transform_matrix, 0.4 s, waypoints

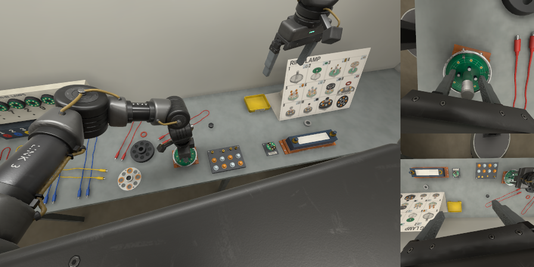R 450 -359 1222, 0 0 -100, -15 99 0, 110. L 424 -29 841, 0 0 -100, 100 -7 0, 54. Base. Head -15 60. Camera 115 -18 1544, 48 -13 -87, -26 -97 0
right matrix: -0.989 -0.145 -0.004 0.450 -0.145 0.989 0.002 -0.359 0.003 0.003 -1.000 1.222; gripper: 0.110
left matrix: 0.067 0.998 0.000 0.424 0.998 -0.067 -0.005 -0.029 -0.005 0.000 -1.000 0.841; gripper: 0.054
base: 0.000 0.000 0.000
head: -0.263 1.046

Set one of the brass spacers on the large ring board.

right matrix: -0.989 -0.145 -0.004 0.449 -0.145 0.989 0.002 -0.355 0.003 0.003 -1.000 1.216; gripper: 0.070
left matrix: 0.067 0.998 -0.003 0.424 0.998 -0.067 -0.005 -0.029 -0.005 -0.002 -1.000 0.847; gripper: 0.053
